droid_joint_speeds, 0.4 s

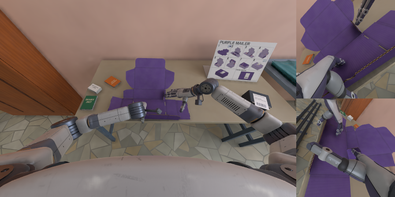R joints 36 54 -48 106 75 -61 -25, 491 -213 837, -3 -5 -100, 48 88 -6, 96, tips 123 19 41, 26 148 92, 4 153 102, -18 145 98, -39 125 83. L joints 38 27 -73 118 15 -93 72, 423 32 803, -10 1 -100, -99 6 10, 96, tips 16 8 123, 21 -104 125, 4 -106 125, -12 -106 121, -28 -103 103. Torso joints 700. Base. Head 0 54. Camera 121 0 1401, 58 0 -81, 0 -100 0

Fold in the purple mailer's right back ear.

[0.17, -0.29, -0.16, 0.10, -0.54, -0.40, 0.83, 0.00, 0.000, 0.000, 0.000, 0.001, -0.006, 0.008, 0.003, 0.002, -0.002, 0.000, 0.000, 0.000, 0.000, 0.000, 0.000, 0.00, 0.00, 0.00, 0.00, 0.00, 0.00, 0.00, 0.00, -0.003, -0.002, 0.000, 0.000, 0.000, 0.000, 0.000, -0.002, 0.002, 0.000, 0.000, 0.000, 0.000, 0.000, 0.000, 0.000, 0.000, 0.000, 0.000, 0.00, 0.00]
